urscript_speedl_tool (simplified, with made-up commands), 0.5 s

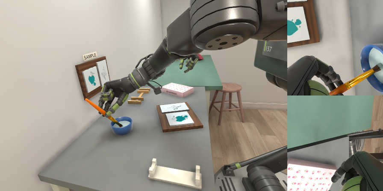R 207 221 889, -59 59 -56, 72 70 -3, 8, tips 15 30 125, 16 63 125, 7 44 75, -10 40 66, -22 39 59. L -156 240 473, -53 58 -63, 76 0 -64, 8, tips 15 -35 125, 24 -57 125, 5 -58 125, -10 -43 56, -22 -42 51. Base. Camera 341, -4 38 93, 99 11 0

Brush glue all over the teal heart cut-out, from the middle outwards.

right: speedl(in_tool([0.000, 0.000, 0.000, 0.00, 0.00, 0.00]), a=5)
right: rq_move(232)
right: set_thumb([0.000, 0.000, 0.000])
right: set_index([0.000, 0.000, 0.000])
right: set_middle([0.000, 0.000, 0.000])
right: set_ring([0.000, 0.000, 0.000])
right: set_little([0.000, 0.000, 0.000])
left: speedl(in_tool([-0.062, 0.010, -0.051, 0.00, 0.00, 0.00]), a=5)
left: rq_move(255)
left: set_thumb([0.000, 0.000, 0.000])
left: set_index([0.000, 0.000, 0.000])
left: set_middle([0.000, 0.000, 0.000])
left: set_ring([0.000, 0.000, 0.000])
left: set_little([0.000, 0.000, 0.000])
set_base([0.000, 0.000, 0.000])
